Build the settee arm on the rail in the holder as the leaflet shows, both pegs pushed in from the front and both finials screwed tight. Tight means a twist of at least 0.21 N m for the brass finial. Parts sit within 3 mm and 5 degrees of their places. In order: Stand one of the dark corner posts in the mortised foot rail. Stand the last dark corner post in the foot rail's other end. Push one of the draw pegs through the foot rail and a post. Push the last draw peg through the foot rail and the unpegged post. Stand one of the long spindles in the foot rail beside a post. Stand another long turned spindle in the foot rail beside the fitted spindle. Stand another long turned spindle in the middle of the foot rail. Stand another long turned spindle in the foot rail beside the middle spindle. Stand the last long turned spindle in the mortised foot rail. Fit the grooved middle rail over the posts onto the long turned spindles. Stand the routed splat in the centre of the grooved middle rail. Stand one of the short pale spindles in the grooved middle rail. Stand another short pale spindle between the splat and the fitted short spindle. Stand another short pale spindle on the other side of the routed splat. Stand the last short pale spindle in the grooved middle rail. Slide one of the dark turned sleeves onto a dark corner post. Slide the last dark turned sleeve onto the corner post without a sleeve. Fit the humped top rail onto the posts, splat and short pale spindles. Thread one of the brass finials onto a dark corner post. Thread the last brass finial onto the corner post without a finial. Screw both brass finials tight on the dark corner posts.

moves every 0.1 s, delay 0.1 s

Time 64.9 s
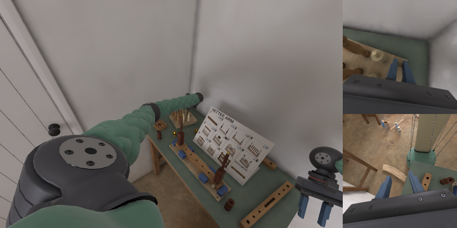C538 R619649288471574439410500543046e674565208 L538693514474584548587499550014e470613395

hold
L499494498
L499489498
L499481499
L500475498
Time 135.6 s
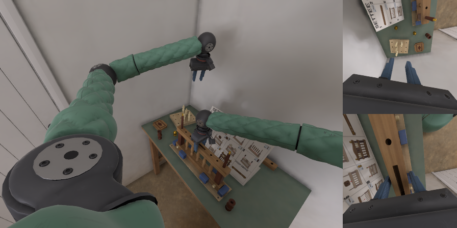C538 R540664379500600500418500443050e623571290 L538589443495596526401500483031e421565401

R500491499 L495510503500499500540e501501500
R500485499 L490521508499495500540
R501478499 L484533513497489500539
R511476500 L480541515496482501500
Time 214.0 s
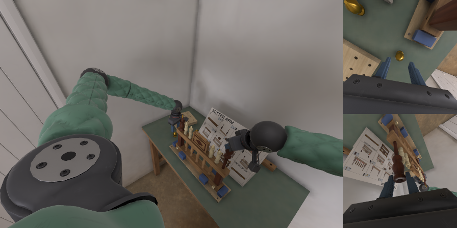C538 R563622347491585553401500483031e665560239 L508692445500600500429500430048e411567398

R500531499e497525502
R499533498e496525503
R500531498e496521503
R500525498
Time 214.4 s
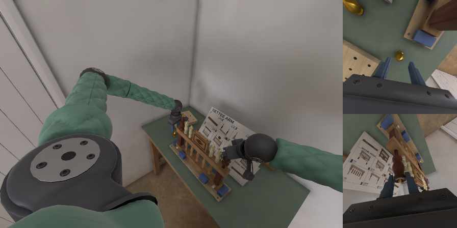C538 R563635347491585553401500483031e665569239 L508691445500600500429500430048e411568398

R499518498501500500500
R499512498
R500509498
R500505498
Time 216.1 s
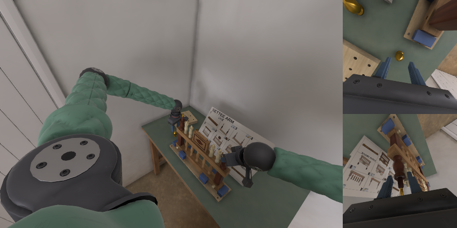C538 R564638344491584553401500483039e666572236 L508691445500600500429500430048e411568398

R506454483500505504500e508477486
R512452485501511509500e510486477
R522463490501518514517e510499471
R535481497500523518500e511513464
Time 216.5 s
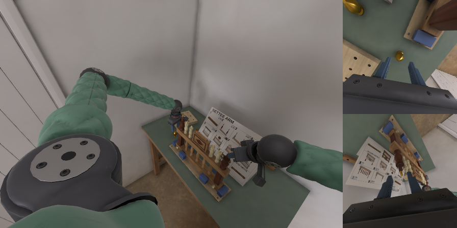C538 R567623338491584554401495491039e669565229 L508691445500600500429500430048e411568398

R543497503500525521500e509526461
R548507506500525521500e506531462
R550510507500524521500e504530463
R549510507500523520500e502527467
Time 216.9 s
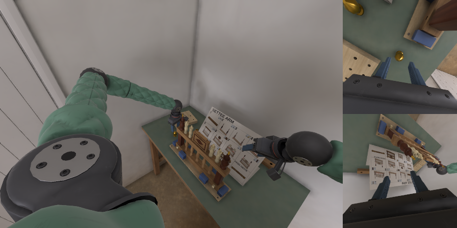C538 R583619339487581558409467525056e674573212 L508691446499600500429500430048e411568398

R548510507500523520500e501524470
R548510507499523521500
R548511507499523521500
R547512507499522521500
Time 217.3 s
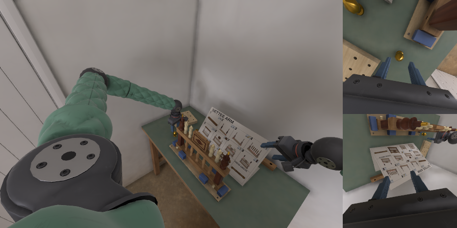C538 R607625343483576562441441555056e674585195 L508691446500600500429500430048e411568398

R547516508499522522500e496521486
R546519510498522523500e495521492
R543522512498522523500e494522497
R539526513498522523500
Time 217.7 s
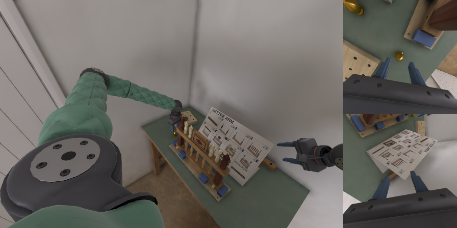C538 R624631347480572566477431569056e673591190 L508691446500600500429500430048e410568398

R536528515497521523500
R534531516497520524500
R530532517497520524500
R527535519496521525500e488527519
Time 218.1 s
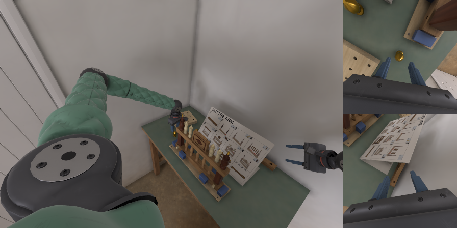C538 R640643354476568569523435572056e669601190 L507691446500600500429500430048e410568398

R520534524496520525500e486527527
R512534529496519524500e483529533
R501534534497516520500e481529539
R492534538497512515500e479526545
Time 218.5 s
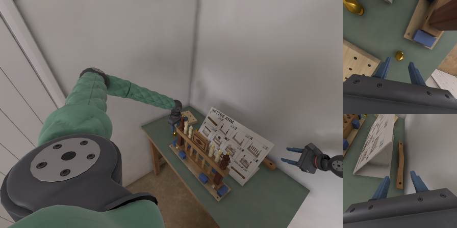C538 R649658364473563573564455563056e664612197 L507691446499600500429500430048e410568398

R486533540499507508500e477524549
R483533541500503503500e475521551
R483531539e474519551
R484528536e474516548
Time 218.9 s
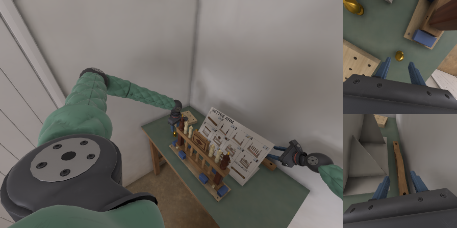C538 R644675383472560575577468555056e654624218 L507691445500600500429499430048e410568398

R488524526
R493517513
R497508502
R499503498
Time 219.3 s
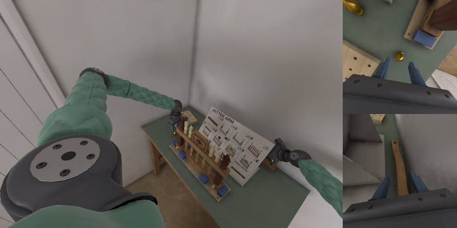C538 R641684392472560574577468555056e649627226 L508691445500600500429500430048e410568397

R499501499
hold
R499499500
hold
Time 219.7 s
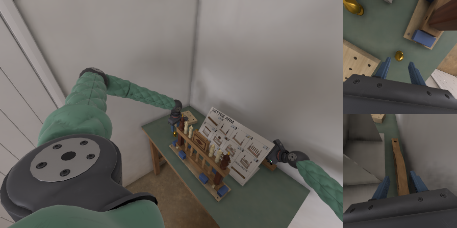C538 R641686393472560575577467555056e648628227 L508691445500600500429500430048e410568398

hold
hold
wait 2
R499498498
R499497498
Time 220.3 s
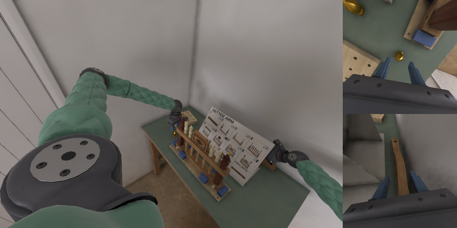C538 R641686393472560575577467555056e648628226 L508691445500600500429500430048e410568398

hold
hold
hold
R498503504
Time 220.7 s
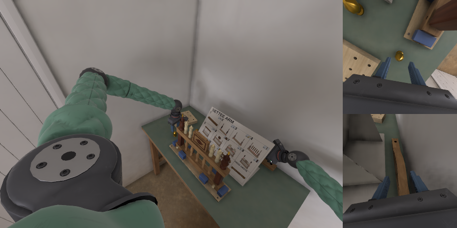C538 R640686392472560575577467555056e648628226 L508691445500600500429500430048e410568398

R495508510
R492513516
R493516519
R490518522
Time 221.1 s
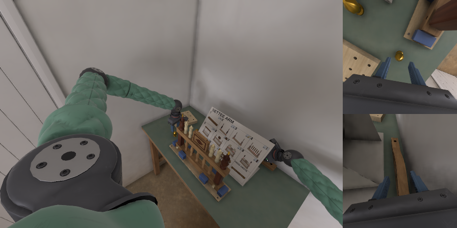C538 R638691398472560575577467555056e645630231 L508691445500600500429500430048e410568398

R490518522
R491516521e473504538
R492515520500500500500
R494510514
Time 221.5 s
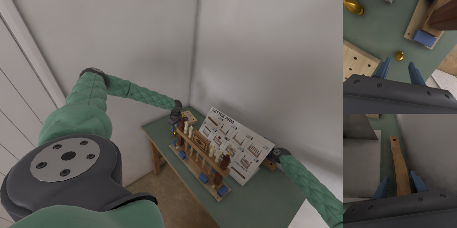C538 R635700409472560574576468556056e634633245 L508691445500600500429500430048e411568397

R495507508499501501500
R496503502496501504500
R495501497493500509500
R494500494492500512500
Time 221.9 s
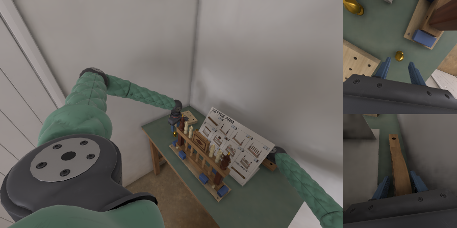C538 R632703411468562571579476557056e630633250 L508691445500600500429500430048e411568397

R494501494491500512500
R494501494491500512500
R494502494492500511500
R496501496495500507500
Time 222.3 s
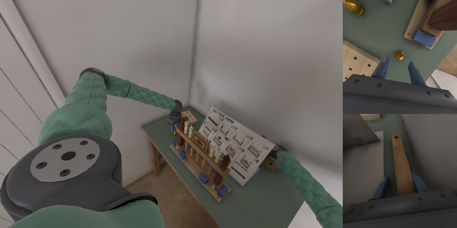C538 R631704409458564564581495558056e628632253 L508691445500600500429500430048e411568397

R497499497498500503460
R499498497499500500460
R500498498500500500460
R500498498500500500460
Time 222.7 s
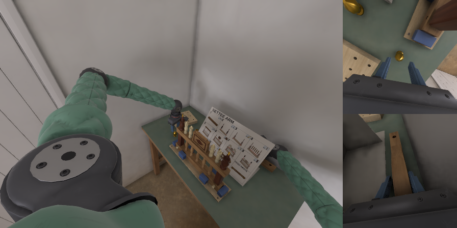C538 R630704409455564562581500558036e627632255 L508691445500600500429500430048e410568397

R500498498500500500490
R500498499500500500490
R500498499500500500490
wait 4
R498492497
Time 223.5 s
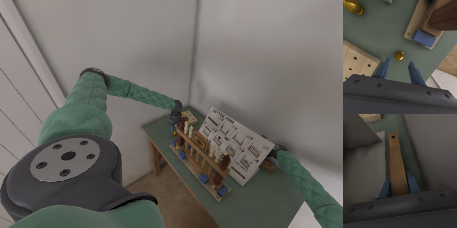C538 R630704409455564562581500558036e627632255 L508691445500600500429500430048e411568397

R497484496
R496475496e507491502
R495468495
R496460495
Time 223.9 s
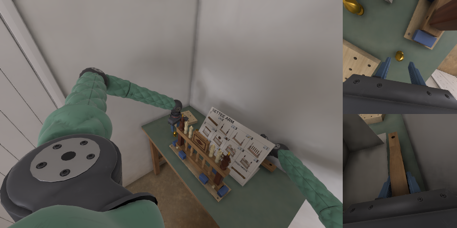C538 R628698408455564562581500558036e633629250 L508691445500600500429499430048e410568397

R497453496
R498446497e514479502
R499444498e513477504
R501441499e513476506
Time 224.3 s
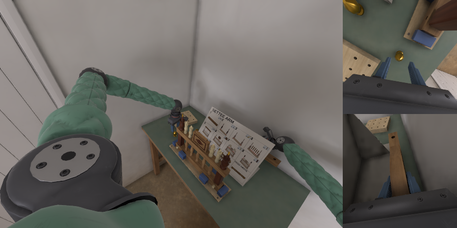C538 R627682407455564562581500558036e639624247 L508691445500600500429500430048e410568397

R500440499e512476506
R500441499e510476507
R499441499e508476508
R500441499e507475509
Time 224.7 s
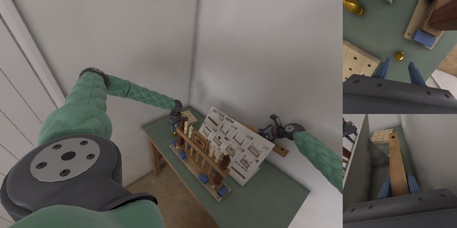C538 R627659407455565562581500558036e647613245 L508691445500600500429500430048e410568397

R501441498e507475509
R500442498e506474510
R499441498
R493442497
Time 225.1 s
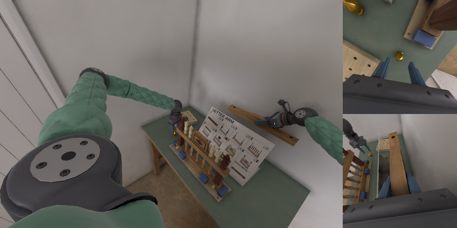C538 R627635407455564562581500558036e653601245 L507691445500600500429499430048e410568397

R485447494
R470457490
R459470486e502489503
R450483483e501493502
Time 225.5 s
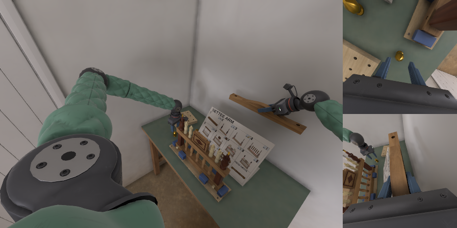C538 R621614405456565562581500558036e657592244 L507691445500600500429500430048e410568397

R448491482500500500500
R447497482
R446498482
R447498482e494504509
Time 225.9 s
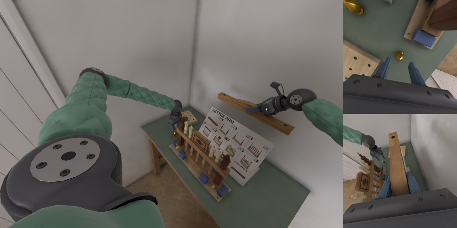C538 R599610399456565562582500558036e658589243 L508691445500600500429500430048e410568397

R448498482e492508510
R460497486e481537511
R474498491e470562511
R482499493e466564510
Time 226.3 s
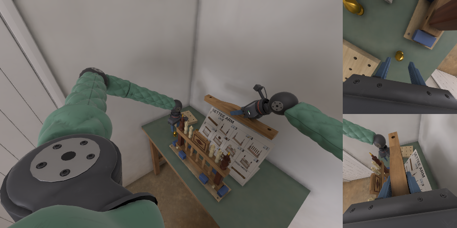C538 R579610393456565562582500558036e656595245 L508691445500600500429500430048e411568397

R484498493501501501500e467553509
R483498493e468545510
R481498493e467541511
R470497490e452551514
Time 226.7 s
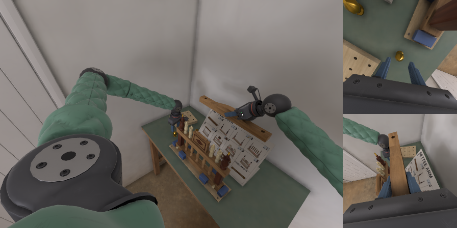C538 R571610390456564563582500557036e643618247 L508691445500600500429500430048e411568397

R458497486e436561517
R450499484e427560518
R447499483e425553516
R452503484e428545511
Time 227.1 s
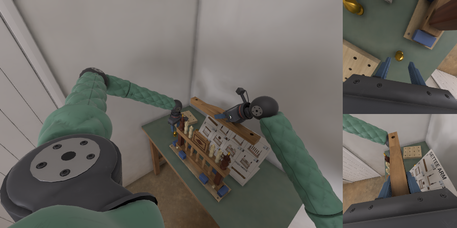C538 R556610386456564563582500557036e621641252 L508691445500600500429500430048e411568397

R462512486e433540504
R475519490e441535498
R489521495e454526494
R498518498e471515495
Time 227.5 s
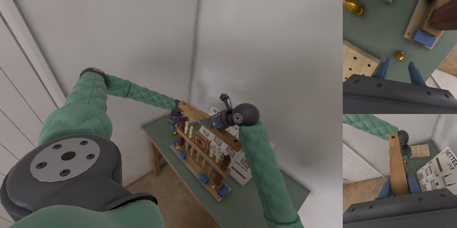C538 R541615381456564563582500557036e594659253 L509691445500600500429500430048e412568397

R500512499
R500505499
hold
hold
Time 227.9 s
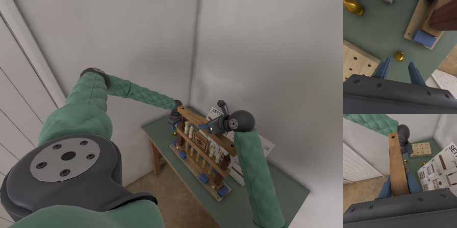C538 R540621381456564563582500557036e587664250 L509691445500600500429500430048e412568398

R500502498e492502502
R500508498e484507499
R500513498e477511497
R500514498e481509496
